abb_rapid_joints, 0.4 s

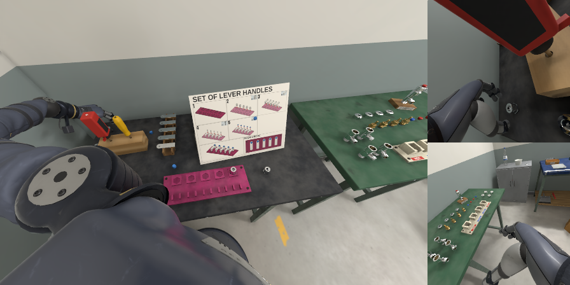R joints 52 62 -12 56 72 -71 37, 617 -613 1128, 38 56 -73, 70 -69 -17, 96, tips 15 -12 123, 21 106 124, 4 106 125, -13 107 122, -28 104 102. L joints 92 114 -117 61 143 -45 -101, 218 803 941, 9 33 -94, -96 27 0, 51, tips 15 -14 125, 24 -80 126, 6 -79 125, -10 -40 66, -21 -39 59. Torso joints 754. Base. Head 35 52. Camera 111 43 1459, 50 35 -79, 57 -82 0
T_ROB_R: MoveAbsJ [51.8,62.3,-12.5,56.2,71.5,-70.9,36.5], vmax, fine, tool0;
T_ROB_R: g_MoveTo 96.0;
T_ROB_R: Set_thumb [15.0,-12.0,123.1];
T_ROB_R: Set_index [21.1,105.7,124.2];
T_ROB_R: Set_middle [4.0,106.4,125.3];
T_ROB_R: Set_ring [-12.5,106.7,121.6];
T_ROB_R: Set_little [-28.1,104.4,102.2];
T_ROB_L: MoveAbsJ [92.2,114.1,-116.5,61.5,143.3,-45.2,-101.4], vmax, fine, tool0;
T_ROB_L: g_MoveTo 50.7;
T_ROB_L: Set_thumb [14.8,-13.7,124.6];
T_ROB_L: Set_index [23.8,-79.7,125.6];
T_ROB_L: Set_middle [6.3,-79.1,125.4];
T_ROB_L: Set_ring [-9.8,-40.2,66.1];
T_ROB_L: Set_little [-21.4,-38.9,59.4];
Set_torso [754.3];
Set_base [0.0,0.0,0.0];
Set_head [35.0,52.1];

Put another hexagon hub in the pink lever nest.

T_ROB_R: MoveAbsJ [51.9,62.3,-12.5,56.2,71.5,-71.0,36.6], vmax, fine, tool0;
T_ROB_R: Set_index [21.1,105.6,124.2];
T_ROB_R: Set_ring [-12.6,106.7,121.6];
T_ROB_L: MoveAbsJ [99.3,114.4,-122.6,60.3,141.6,-44.6,-102.6], vmax, fine, tool0;
T_ROB_L: g_MoveTo 35.6;
T_ROB_L: Set_thumb [14.8,-20.0,124.6];
T_ROB_L: Set_index [23.8,-70.1,125.6];
T_ROB_L: Set_middle [6.3,-70.7,125.3];
T_ROB_L: Set_ring [-9.8,-40.3,65.9];
T_ROB_L: Set_little [-21.3,-38.9,59.4];
